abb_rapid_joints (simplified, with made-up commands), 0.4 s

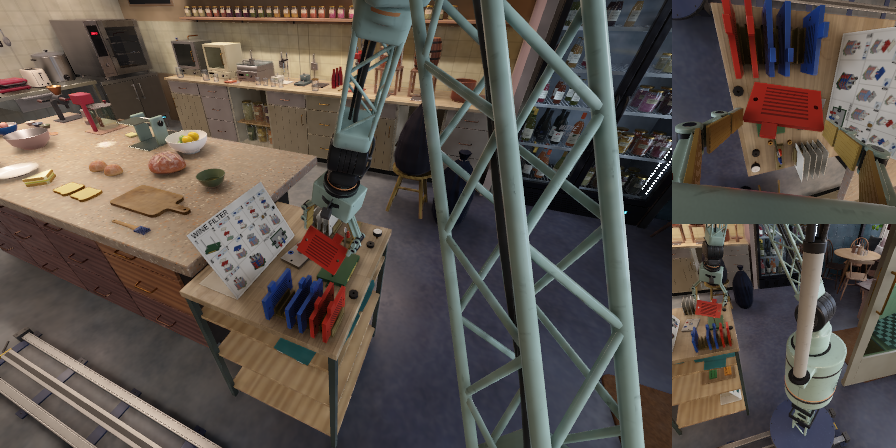R joints 1 29 123 22 11 27, 747 9 1084, 31 6 -95, 71 65 28, 150. Torso joints 222. Base. Head -16 37. Camera 63 186 1666, 77 -23 -60, -28 -96 0
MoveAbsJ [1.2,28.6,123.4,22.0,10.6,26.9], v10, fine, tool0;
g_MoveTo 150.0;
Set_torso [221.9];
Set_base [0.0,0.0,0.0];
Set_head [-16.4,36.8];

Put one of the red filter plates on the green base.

MoveAbsJ [10.1,31.9,118.3,47.4,23.9,27.3], v300, fine, tool0;
g_MoveTo 142.9;
Set_base [-0.1,0.0,0.0];
Set_head [-16.3,36.9];
